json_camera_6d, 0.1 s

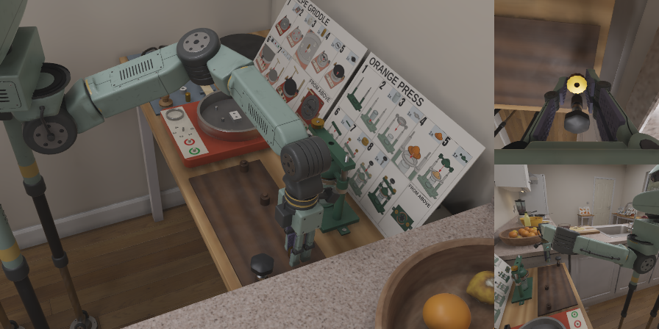R 99 176 1118, -2 76 65, 46 59 -67, 28. Base. Camera 947, 1 -76 -65
{"arm": {"position": [0.099, 0.176, 1.118], "rotation": [0.889, -0.288, 0.356, 0.457, 0.587, -0.668], "gripper": 0.028}, "base": [0.000, 0.000, 0.000]}

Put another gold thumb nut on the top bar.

{"arm": {"position": [0.111, 0.133, 1.115], "rotation": [0.812, -0.371, 0.451, 0.584, 0.538, -0.608], "gripper": 0.011}, "base": [0.000, 0.000, 0.000]}
